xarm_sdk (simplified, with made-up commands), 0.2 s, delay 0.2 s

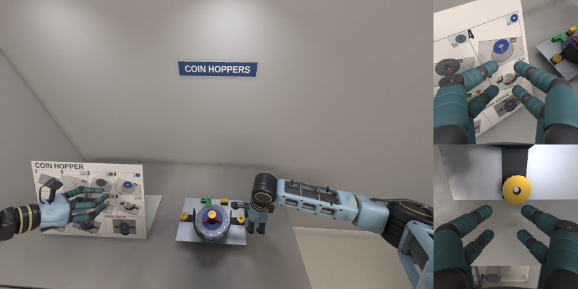R 386 -175 68, 0 1 -100, 99 -16 0, 34, tips 19 -24 131, 19 27 131, -19 23 131, -19 -24 132. L 441 330 229, 63 -53 -57, -64 -76 0, 18, tips 18 17 130, 19 -17 131, -19 -17 131, -19 17 131. Base. Camera 138 -9 665, 77 -8 -63, -11 -99 0
right.set_servo_cartesian([386.3, -174.9, 67.6, 179.9, -0.5, 80.7])
right.set_gripper_position(262)
right.move_thumb(18.8, -23.9, 130.9)
right.move_index(18.6, 26.8, 131.2)
right.move_middle(-18.6, 23.4, 130.9)
right.move_ring(-18.6, -24.4, 131.7)
left.set_servo_cartesian([441.3, 330.0, 229.0, 179.8, -55.1, -40.0])
left.set_gripper_position(137)
left.move_thumb(18.4, 17.3, 130.4)
left.move_index(18.6, -16.8, 130.9)
left.move_middle(-18.6, -17.1, 130.8)
left.move_ring(-18.6, 16.9, 130.6)
base.move(0.0, 0.0, 0.0)

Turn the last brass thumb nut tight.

right.set_servo_cartesian([417.5, -130.3, 68.3, 180.0, -0.4, 80.7])
right.set_gripper_position(241)
right.move_thumb(18.5, -23.3, 131.1)
right.move_index(18.6, 23.8, 130.2)
right.move_middle(-18.6, 23.7, 131.0)
right.move_ring(-18.6, -24.0, 131.6)
left.set_servo_cartesian([441.9, 330.4, 228.6, 179.7, -55.0, -39.9])
left.set_gripper_position(140)
left.move_thumb(18.4, 17.2, 130.4)
left.move_index(18.6, -17.4, 130.8)
left.move_middle(-18.6, -17.2, 130.8)
left.move_ring(-18.6, 16.8, 130.6)
base.move(-0.1, 0.1, 0.0)
